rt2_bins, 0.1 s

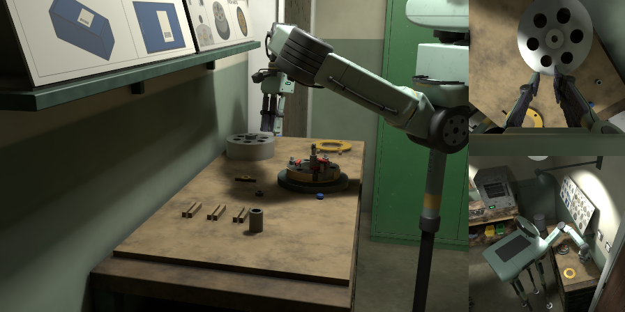R 487 -351 946, 15 10 -98, 31 -95 -4, 26. Camera 995 932 1244, -28 -92 -27, -95 30 -1

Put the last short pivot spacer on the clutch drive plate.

0 128 110 125 128 125 136 198
